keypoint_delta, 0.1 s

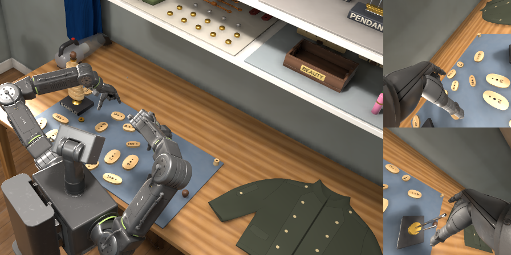R 22 1287 1220, 0 100 0, 77 0 64, 61, tips 13 -11 103, 13 89 104, 5 37 62, -9 33 56, -18 32 50. L -200 1338 1471, 3 100 -9, -82 -3 -57, 61, tips 13 11 103, 13 -88 104, 5 -37 62, -8 -33 56, -18 -32 50. Base. Camera 1596, 8 70 71, 99 -11 0

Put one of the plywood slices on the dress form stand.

R500500501504501502497501496t500500500i500500500m500500500r500500499l500500500 L516560524523486456523487438t500500500i500499500m500500500r500500500l500500500 B500500500
